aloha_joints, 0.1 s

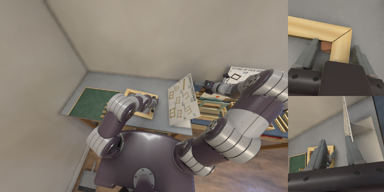R joints 34 17 27 98 -98 -46 -90, 525 -317 347, 69 39 -62, 4 -87 -50, 40. L joints -28 56 68 32 39 -24 -22, 562 -15 21, 70 -9 -70, -12 -99 0, 74. Torso joints 874. Base. Camera 13 9 878, 55 9 -83, 15 -99 0
[-0.489, 0.972, 1.180, 0.560, 0.683, -0.414, -0.378, 0.79, 0.602, 0.303, 0.465, 1.713, -1.716, -0.796, -1.579, 0.42, 0.874, 0.000, 0.000, 0.000]

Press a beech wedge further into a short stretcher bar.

[-0.489, 0.969, 1.181, 0.562, 0.682, -0.413, -0.379, 0.79, 0.602, 0.303, 0.466, 1.713, -1.716, -0.796, -1.579, 0.42, 0.874, 0.000, 0.000, 0.000]
